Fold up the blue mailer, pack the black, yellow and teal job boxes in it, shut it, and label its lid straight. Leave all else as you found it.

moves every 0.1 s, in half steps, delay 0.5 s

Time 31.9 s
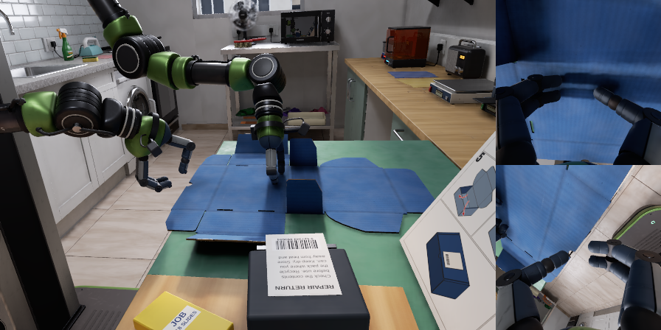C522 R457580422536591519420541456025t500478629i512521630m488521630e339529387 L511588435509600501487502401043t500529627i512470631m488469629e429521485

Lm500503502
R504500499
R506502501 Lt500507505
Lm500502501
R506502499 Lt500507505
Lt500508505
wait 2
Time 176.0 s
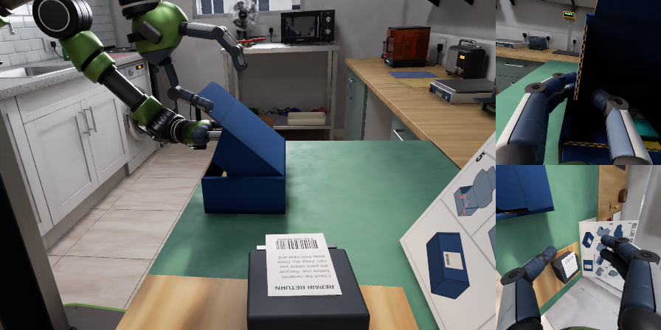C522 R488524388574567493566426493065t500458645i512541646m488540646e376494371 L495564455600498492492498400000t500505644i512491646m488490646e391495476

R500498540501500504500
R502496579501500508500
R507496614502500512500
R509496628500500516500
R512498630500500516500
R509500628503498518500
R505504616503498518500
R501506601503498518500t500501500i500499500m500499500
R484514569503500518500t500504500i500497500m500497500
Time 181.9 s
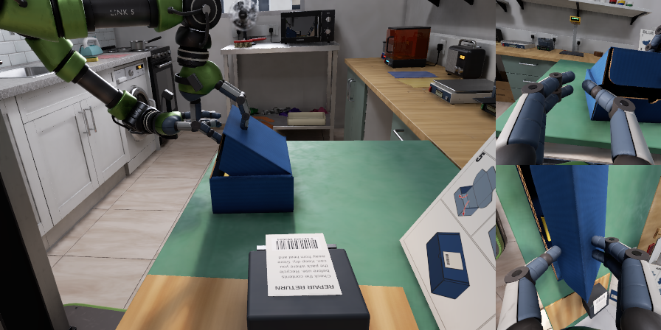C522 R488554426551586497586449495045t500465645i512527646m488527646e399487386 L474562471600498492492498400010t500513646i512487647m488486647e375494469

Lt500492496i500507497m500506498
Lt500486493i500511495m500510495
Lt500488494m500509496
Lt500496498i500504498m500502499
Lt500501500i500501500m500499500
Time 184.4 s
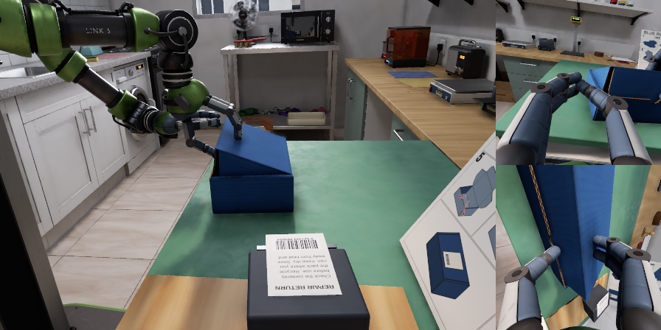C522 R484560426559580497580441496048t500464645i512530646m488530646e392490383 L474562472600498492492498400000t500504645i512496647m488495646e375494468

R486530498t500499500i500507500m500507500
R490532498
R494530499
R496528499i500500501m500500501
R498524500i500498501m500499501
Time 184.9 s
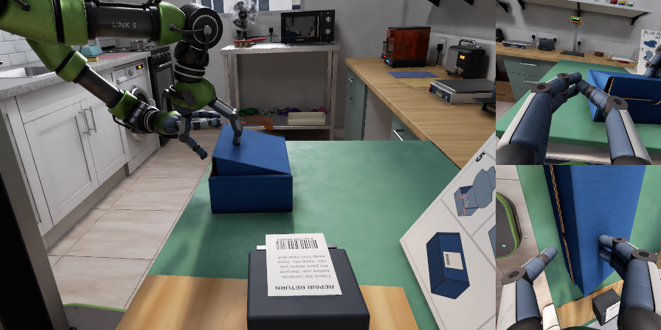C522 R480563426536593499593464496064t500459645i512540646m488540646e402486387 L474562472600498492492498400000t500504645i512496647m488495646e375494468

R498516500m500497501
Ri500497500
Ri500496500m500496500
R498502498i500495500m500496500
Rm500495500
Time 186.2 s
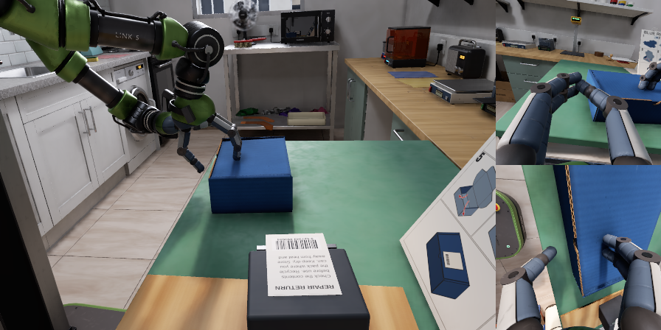C522 R479570426535594499594465496068t500458645i512543647m488544647e403485388 L474562472600498492492498400000t500504645i512496647m488495646e375494468

Ri500495500
Rm500494500
hold
hold
Ri500496501
Ri500497501
Rm500494500
hold
hold
Ri500497500
hold
Ri500498500
Rm500496500
hold
hold
hold
Ri500499500
Rm500497500
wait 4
Ri500499500
hold
hold
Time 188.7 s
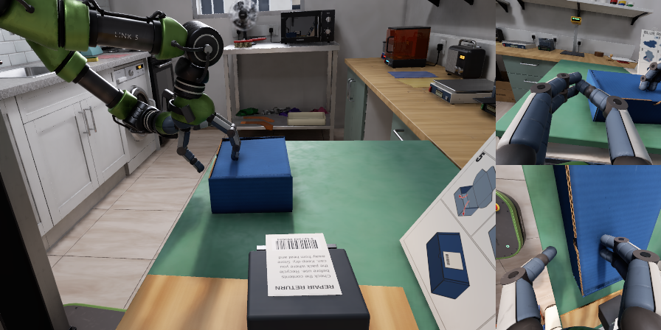C522 R479570427535594499593465496066t500458645i512541647m488541647e403485388 L474562472600498492492498400000t500504645i512496647m488495646e375494468

hold
Rm500497500
hold
hold
Rm500497501
Ri500499501
hold
hold
Rm500498500
hold
hold
Ri500500499
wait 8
R490468500 L494474499
R484430498 L494454499498502502500
R478396499 L513450492494510511500
R477388495498502500500t500504500i500496500m500496500 L536462486487520520500
R494420475493510491500t500512501i500488501m500488500 L558476479482526529500
R515460451487518482500i500488501m500488500 L569482475481530533500
R532494430482524474500t500512500i500488500m500488500 L570484471481530537500
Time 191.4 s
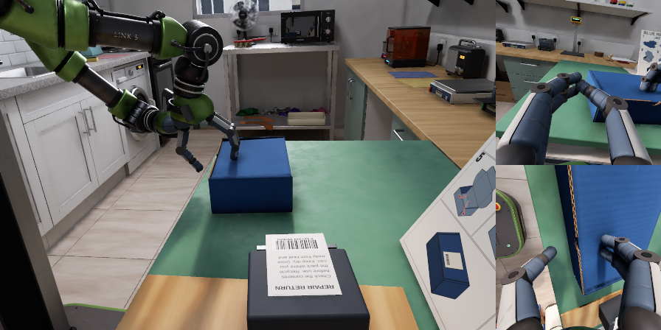C522 R478569427535594499594465496065t500458645i512541646m488540647e403485388 L474560472600498492492498400000t500504645i512496647m488495646e374494468

R539504421479528471500t500511500i500489500m500494500 L570482469484530541500
R540504417479528467500t500506500i500494500m500494500 L564482468488528542500
R535500414481528467500t500505500i500495500m500496500 L558478467490526544500
R533498412480528465500t500505498i500496499m500495499 L554476468493522546500
R533494412480526465500t500502500i500499500m500499500 L550474466495520547500
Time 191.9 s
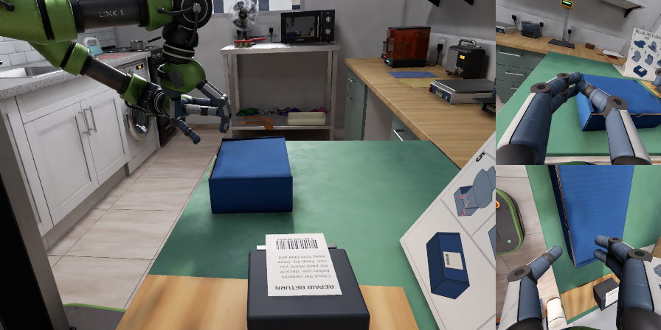C522 R478553421541591492591459492042t500470646i512529647m488528647e395489384 L484554468596514476478484404000t500504645i512496647m488495646e374494469

R531490412480526463500i500499500m500499500 L550470466497518549500
R530484415482524462500 L546466467499516549500
R525482413482524462500 L543462465500514551500
R523478414482522462500 L539460466502510552500
R522474416482522460500 L535454466504506552500
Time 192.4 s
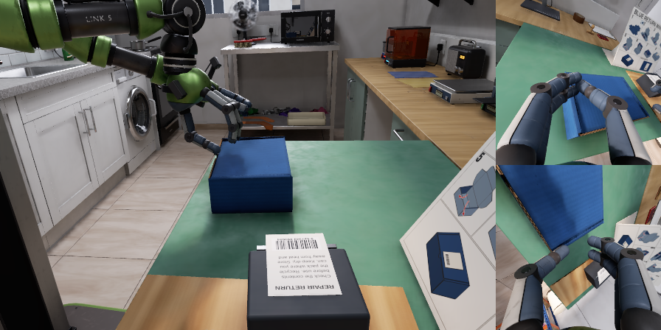C522 R486554404556578471577439482025t500479645i512521646m488521646e391491380 L496551461582539459469470410000t500504645i512496647m488495646e383495474

R520470416482520458500 L531448467508502551500
R516466419482518458500 L527442468508498551500
R512462419482516458500 L525436466510496551500
R508456422484516458500 L523430466510492551500
R507454424483514456500 L519424465509488549500
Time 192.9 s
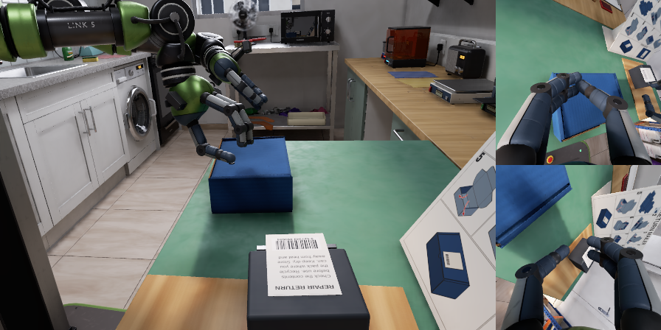C522 R492550388566560454558421480026t500478646i512521647m488521647e387492377 L503545455563562453472461412000t500504645i512496647m488495646e391495477

R503450429483512456500 L517418463509482547500
R500452435486508458500 L512418462509480545500
R499462454489506467500 L508436471507484531500
hold
L499484492501496508500
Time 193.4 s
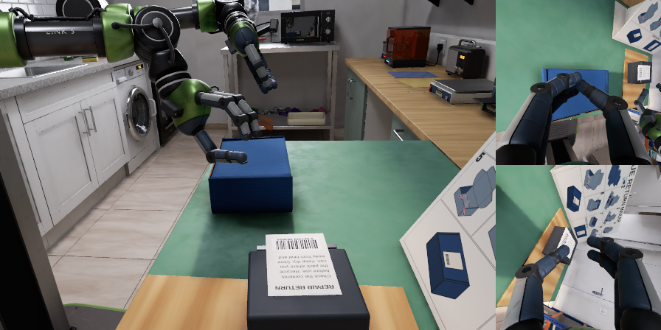C522 R495542370573532439529405486026t500478646i512521647m488521647e379494373 L509533448536584459490459409000t500504645i512496647m488495646e405494478

hold
R496498501 L498498500
hold
hold
hold
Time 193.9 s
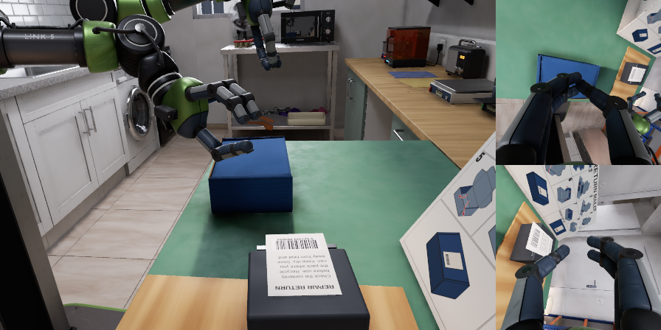C522 R496535362574513434510401491026t500478646i512521647m488521647e375495371 L511523443522591465507463407000t500504645i512496647m488495646e412492477

hold
R497498496 L498500498
hold
hold
hold
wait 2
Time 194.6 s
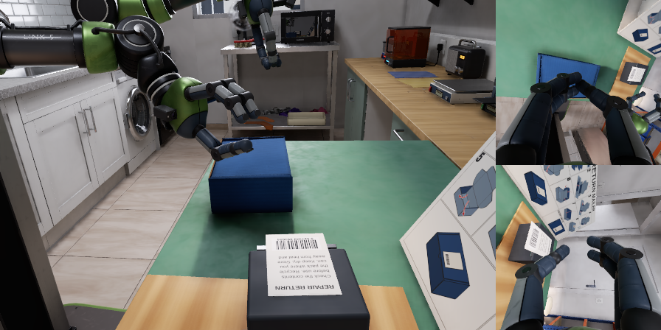C522 R496535362574512434509401492026t500478646i512521647m488521647e375495371 L511522443521591465507463407000t500504645i512496647m488495646e412492477

hold
hold
R498500500
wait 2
R498504500 L498504500
R498516498e500518500 L496516501e502516500
R498532498e500536500 L496534501e502536500
R498552498e500552500 L496552499e500552500
R498566500e502558502 L498566498e500558500
R498568500e504558501 L500568498e500558500
R498564500e502558502 L498564500e502558500
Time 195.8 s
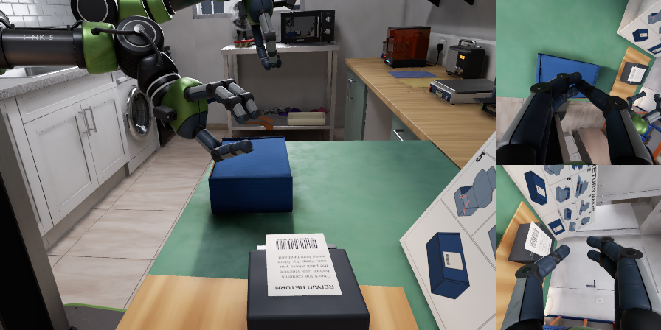C522 R496536362574512434509401492026t500478646i512521647m488521647e375495371 L511523443521591465507463407000t500504645i512496647m488495646e412492477

R498558500e502558500 L498558500e502558500
R498558500e500558500 L498556500e502558500
R498556498e500558500 L498554498e502558500
R498556498e500558500 L498554498e502558500
R498552498e500558500 L498552498e502558500
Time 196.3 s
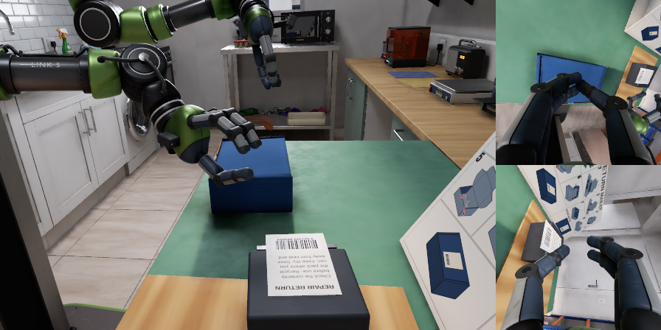C522 R496546361574512434509401492026t500478646i512521647m488521647e375503371 L511534443521591465507463407000t500504645i512496646m488495646e412501477

R498544500e498558500 L498544500e504558499
L498528500
R498512500
hold
hold
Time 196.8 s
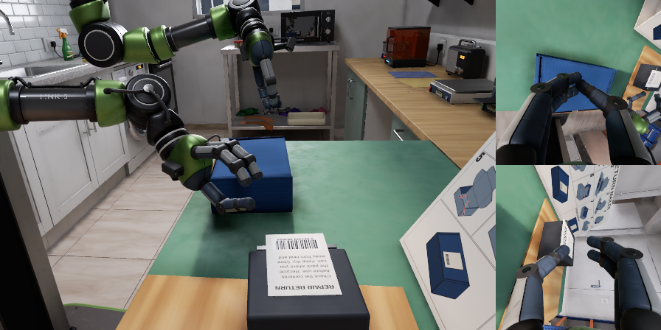C522 R496558361574512434509401492026t500478646i512521647m488521647e375515371 L510545443521591465507463407000t500504645i512496646m488495646e412512477

hold
hold
hold
hold
hold
hold
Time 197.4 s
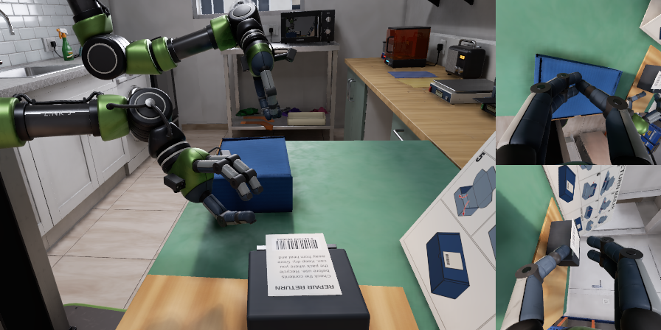C522 R496562362574512434509401492026t500478646i512521647m488521647e375522371 L511550443521591465507463407000t500504645i512496647m488495646e412519477

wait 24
R519514479
R540528459
R558532443
R564528440
R558518445
R550510454
R532502469
hold
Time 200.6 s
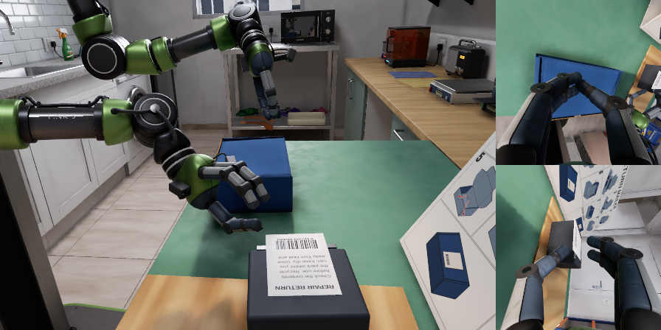C522 R500566357574512434509401492026t500478646i512521647m488521647e379521371 L510550443521591465507463407000t500504645i512496647m488495646e412519477

hold
Rt500505500i500496500m500496500
Rt500506500i500495500m500495500
Rt500506500i500495500m500495500
Rt500506500i500495500m500495500
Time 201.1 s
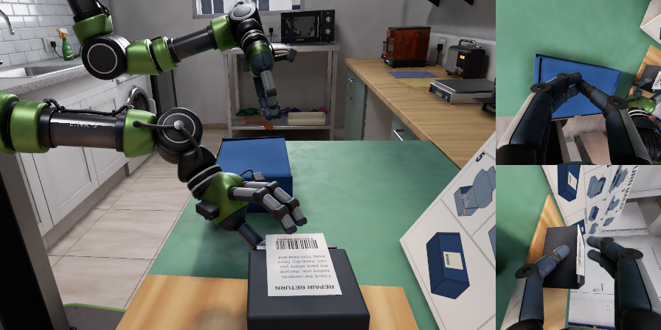C522 R510568349574512434509401492026t500478646i512521647m488521647e387520371 L511550443521591465507463407000t500504645i512496647m488495646e412519477

Rt500506500i500495500m500495500
Rt500506500i500495500m500495500
Rt500506500i500495500m500495500
Rt500506500i500495500m500495500
R498496500i500495500m500495500
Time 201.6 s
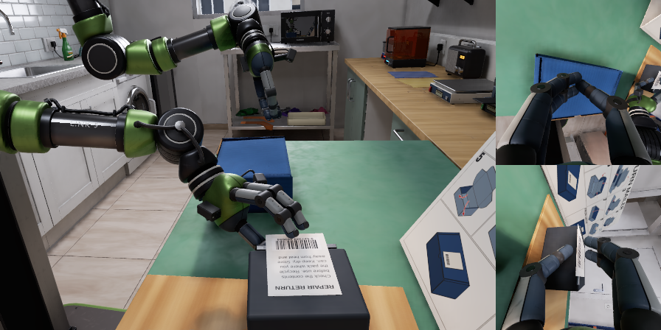C522 R510568348574512434509401492015t500484646i512516647m488516647e388520371 L511550443521591465507463407000t500504645i512496647m488495646e412519477

R498478500i500495500m500494500
R496456501t500506497i500496498m500496498
R493438505t500516491i500488494m500490494
R487430510t500526484i500482490m500484491
R484430513t500526483i500480489m500480489
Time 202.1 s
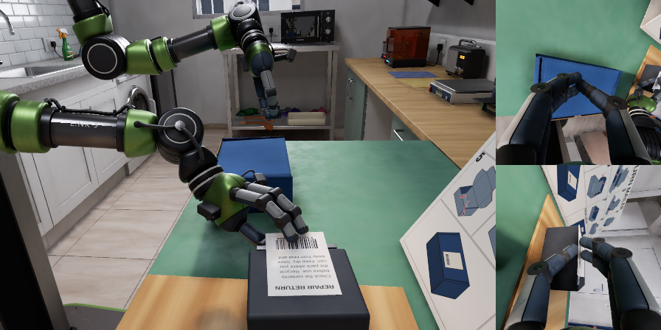C522 R510568348574512434509401492000t500493646i512510647m488509647e388520371 L511550443521591465507463407000t500504645i512496647m488495646e412519477

R482432513
R485452510t500524485
R491472505
hold
hold
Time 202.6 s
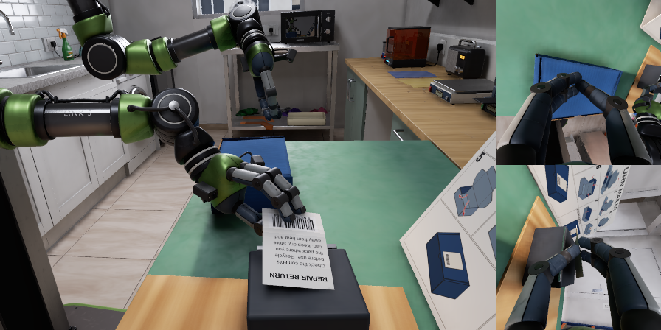C522 R509558350575512434509401492000t500496644i512507646m488507646e384521371 L511550443521591465507463407000t500504645i512496647m488495646e412519477

hold
R498498500
hold
hold
R498498500
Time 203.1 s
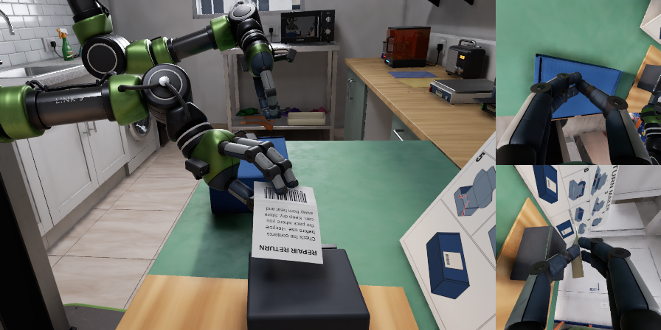C522 R507552351574512434509401492000t500496644i512507646m488507646e382521371 L511550443521591465507463407000t500504645i512496647m488495646e412519477

hold
hold
hold
R498498500
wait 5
Rt500523486
hold
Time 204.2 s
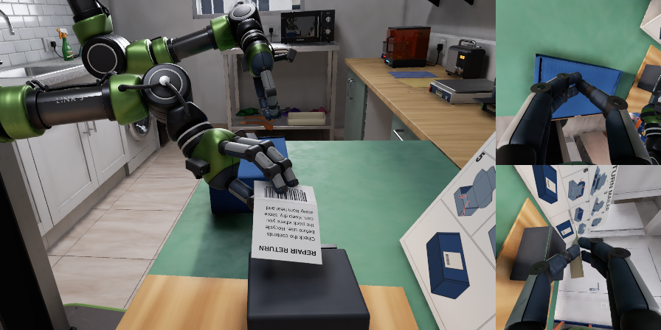C522 R507552351574512434509401492000t500496644i512507646m488507646e382521371 L511550443521591465507463407000t500504645i512496647m488495646e412519477

hold
hold
hold
hold
hold
hold
hold
hold
hold
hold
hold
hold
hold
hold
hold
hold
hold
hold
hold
Rt500522487i500480490m500479489
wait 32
R491494524500484502500 L499498496
R483490549501468504500 L499498492
R476486570501454506500t500521488i500480489 L498498488
R473486577501450506500 L498498488
R474486579503448506500 L498498488
R476486581503448504500 L500498488
R476486581503448504500 L500500488
R478486580503448504500 L500500488
R475488579501448506500 L498500488
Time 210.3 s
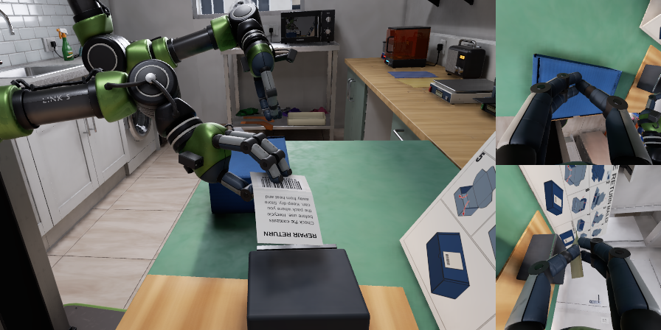C522 R505550360585515450513401493000t500496644i512507646m488507646e375522370 L511550442521591465507463407000t500504645i512496647m488495646e412519476

R475488579503448506500 L498498488
R475490579505448507500 L498498488
R477492578509450507500 L500498488502502500500
R479494576516450510500 L500498488
R479496576518452511500 L500498488
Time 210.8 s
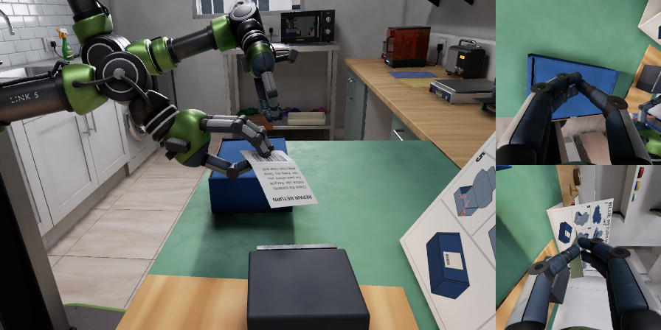C522 R501548377597519482518402497000t500496644i512507646m488507646e366522368 L511550440521591465507463407000t500504645i512496646m488495646e412519476

R481498574522454515500 L498500488
R481498574522454515500 L498500488
R481500574522454515500 L498500488
R481500574522454515500 L500498488
R482502571522454515500 L500498488
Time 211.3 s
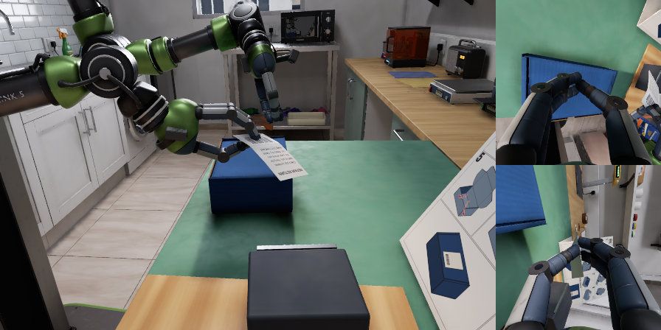C522 R497547393596524516525403498000t500496644i512507646m488507646e363522367 L511550437521592466507464407000t500504645i512496647m488495646e413519475

R484504565523454517500 L500498488
R487504559522454515500
R488508552523456517500
R488524552519464517500 L498498498
R486542553513476520500
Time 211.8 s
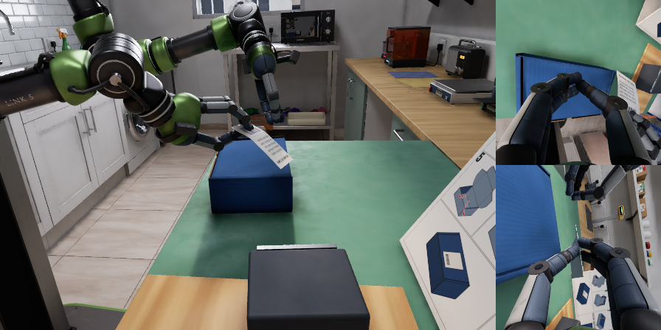C522 R494547407585528545535406493000t500496644i512507646m488507646e366522368 L511550435521592466507464407000t500504645i512496646m488495646e413519475

R488558542507486521500
R492562526503494520500
R495548509
hold
hold
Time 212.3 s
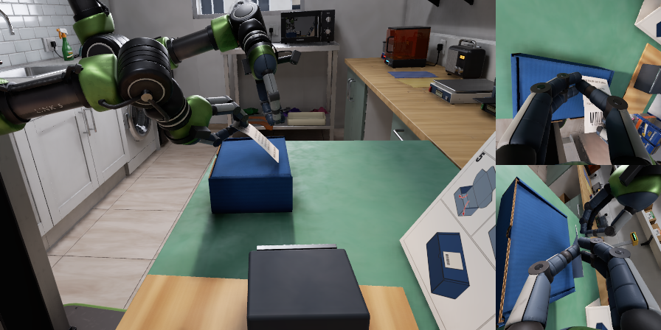C522 R491551420564529572548413492000t500496644i512507646m488507646e377522369 L512550434521592466507464407000t500504645i512496647m488495646e413519474

R498502498500500502500
Rm500479488
hold
hold
hold
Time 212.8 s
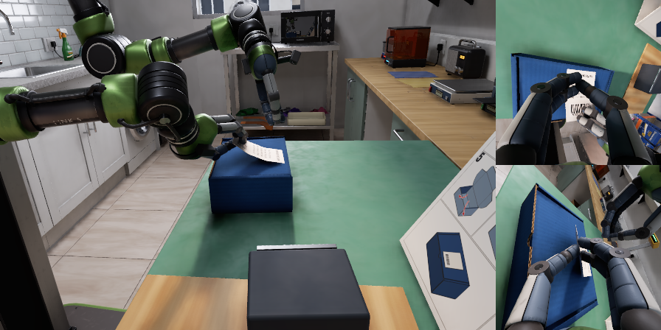C522 R490559423559533574556418492000t500496644i512507646m488507646e381521370 L512550434521592466507464407000t500504645i512496647m488495646e413519475

hold
hold
hold
hold
hold
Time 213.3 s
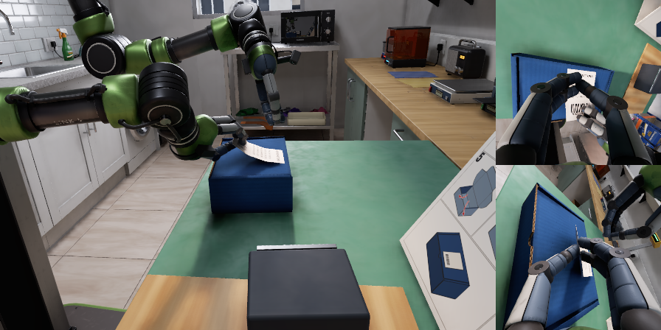C522 R490560423559533574557418492000t500496644i512507646m488507646e381521370 L512550434521592466507464407000t500504645i512496647m488495646e413519475

hold
hold
hold
hold
hold
hold
hold
hold
hold
hold
R498498500
hold
hold
hold
hold
hold
hold
hold
hold
hold
hold
hold
hold
Rt500520489i500479489
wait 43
R496498499 L497500496
R488498500 L497514480
R482498501 L496530460
R482498501 L496544444
R488498500 L495552440
L496556450
L497560466
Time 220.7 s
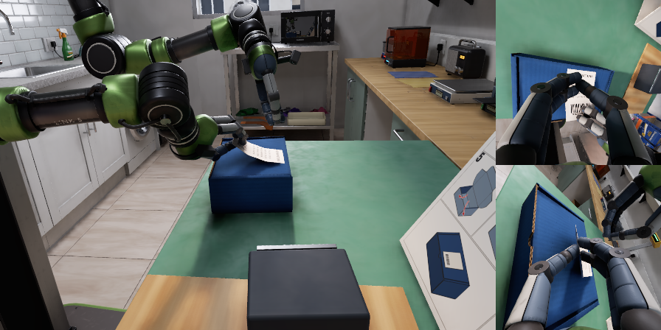C522 R490559423559533574557418492000t500495645i512507646m488507646e381521370 L512550434521592466507464407000t500504645i512496647m488495646e413519474

L497558480
L497548492
L497532496
Rt500516492i500484491m500483491
Rt500505498i500494498m500494498 Lt500497499
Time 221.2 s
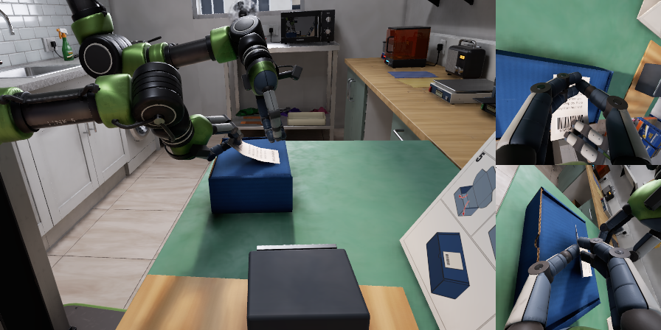C522 R487559423559533574557418492000t500495645i512507646m488507646e379522370 L511560424520592466507464407000t500504645i512496647m488495646e413519472

Rt500499500i500501500m500501500
Rt500498500i500502500m500502500
Rt500497500i500503500m500503500 Lt500488494i500509496m500504499
Rt500496500i500504500m500504500 Lt500479488i500516492m500511495
Rt500488500i500508500m500509500 Lt500475484i500519489m500515493
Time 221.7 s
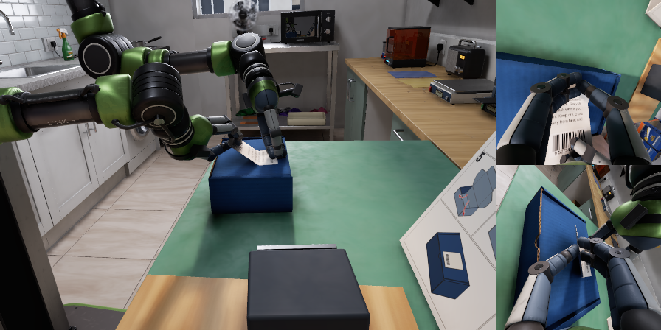C522 R487560423559533574557418492000t500495645i512507646m488507646e379521370 L511566423521592466507464407000t500505645i512497646m488499644e413519472

Rt500487500 Lm500514493
Rt500488500m500505501
Rt500492500i500503501 Lt500478486
Rm500501501
R500498502
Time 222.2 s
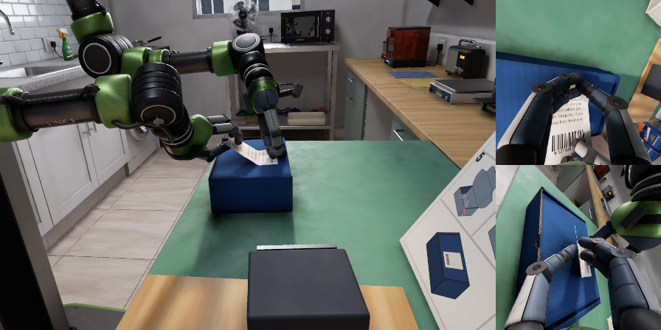C522 R487559423559533574557418492003t500491645i512511646m488510646e379522370 L511566422521592465507463407000t500503644i512499645m488499643e413519472

R502496502t500499500
R504494499t500501500
R504494499t500502501
R506494499t500503501
R504494499t500504501
